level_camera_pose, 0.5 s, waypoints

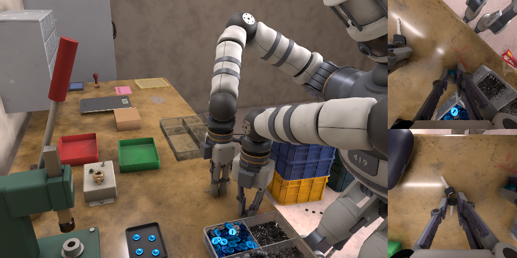R 76 483 636, 0 100 0, 32 0 -95, 21. L 143 483 537, 0 100 -1, 84 0 -54, 15. Camera 501, 1 44 90, 100 -3 0
R519621409500600500532500405021 L536621384500600499584500446015

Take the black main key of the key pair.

R519621409500600500532500405016 L538621388500600500584500446000
